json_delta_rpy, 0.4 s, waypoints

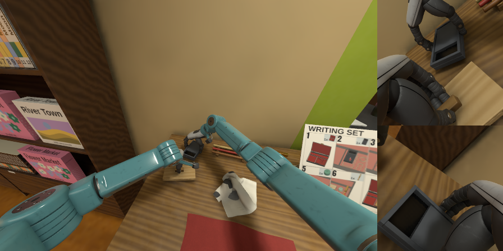R 699 -182 830, 0 1 -100, 68 73 0, 69, tips 15 5 124, 22 89 125, 5 90 125. L 574 -77 843, 0 0 -100, -96 27 0, 10, tips 15 -33 124, 21 -58 125, 4 -58 125. Base. Head -14 32. Camera 184 -22 1316, 83 -21 -52, -25 -97 0

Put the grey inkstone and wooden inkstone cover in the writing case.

{"right": {"position": {"x": 0.1, "y": 0.5, "z": 30.8}, "rotation": {"roll": 0.0, "pitch": -0.1, "yaw": 0.0}, "grip": 0.56, "thumb": {"thumb_x": 0.9, "thumb_y": 23.5, "thumb_z": -1.9}, "index": {"index_x": -0.5, "index_y": -14.4, "index_z": -0.1}, "middle": {"middle_x": -0.3, "middle_y": -10.0, "middle_z": -1.1}}, "left": {"position": {"x": -1.1, "y": 0.2, "z": 26.6}, "rotation": {"roll": 0.0, "pitch": 0.0, "yaw": -0.1}, "grip": 0.00, "thumb": {"thumb_x": 0.3, "thumb_y": -22.0, "thumb_z": -8.1}, "index": {"index_x": -0.4, "index_y": 13.7, "index_z": -5.4}, "middle": {"middle_x": 0.2, "middle_y": 7.8, "middle_z": -3.5}}, "base": {"forward": -0.2, "left": -0.2, "turn_left": 0.0}}
